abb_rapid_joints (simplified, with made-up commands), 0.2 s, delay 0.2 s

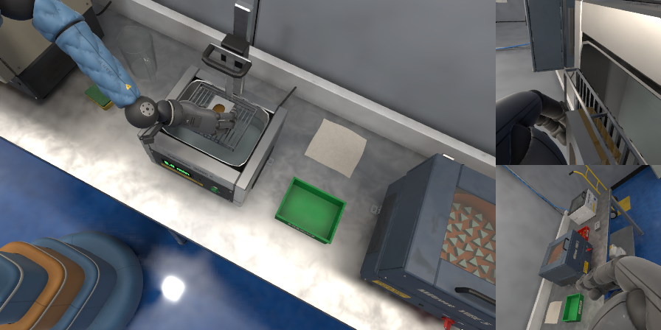R joints 71 43 -29 108 -82 72 -87, 461 -112 670, -22 95 -21, 93 13 -35, 96, tips 17 -13 122, 29 106 124, 6 107 125, -18 107 121. L joints 83 89 -119 99 3 -50 49, 402 693 242, 0 80 -60, -100 0 0, 70, tips 17 -3 124, 27 -90 125, 6 -90 125, -16 -89 121. Torso joints 583. Camera 629 304 969, -10 38 -92, 89 45 8
T_ROB_R: MoveAbsJ [70.6,43.3,-28.7,107.7,-82.1,71.8,-87.1], v10, fine, tool0;
T_ROB_R: g_MoveTo 96.0;
T_ROB_R: Set_thumb [16.8,-12.7,121.9];
T_ROB_R: Set_index [29.1,105.9,123.5];
T_ROB_R: Set_middle [5.6,107.0,124.6];
T_ROB_R: Set_ring [-18.0,106.8,121.1];
T_ROB_L: MoveAbsJ [83.4,88.7,-119.1,99.4,2.8,-50.3,48.7], v10, fine, tool0;
T_ROB_L: g_MoveTo 70.1;
T_ROB_L: Set_thumb [17.1,-3.2,123.9];
T_ROB_L: Set_index [27.5,-89.7,125.0];
T_ROB_L: Set_middle [5.6,-90.0,125.0];
T_ROB_L: Set_ring [-16.4,-89.3,121.1];
Set_torso [583.0];

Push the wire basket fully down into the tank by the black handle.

T_ROB_L: MoveAbsJ [85.4,91.7,-115.9,104.5,6.0,-53.6,43.4], v150, fine, tool0;
T_ROB_L: g_MoveTo 69.4;
T_ROB_L: Set_thumb [16.8,-3.1,123.9];
T_ROB_L: Set_index [27.2,-89.8,125.0];
T_ROB_L: Set_middle [5.6,-89.9,125.0];
T_ROB_L: Set_ring [-16.3,-89.6,121.1];
